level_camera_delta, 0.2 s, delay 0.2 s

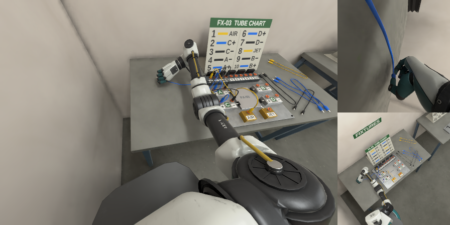R -27 467 546, -73 62 30, -38 0 -92, 1, tips 18 35 106, 19 58 108, 7 43 70, -10 41 62, -21 40 56. Base. Head -27 48. Camera 486, 6 84 55, 100 -7 0

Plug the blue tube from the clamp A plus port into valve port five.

R499489500500500500499t500506498i501493497m500500496r500500496l500501497 B500500500
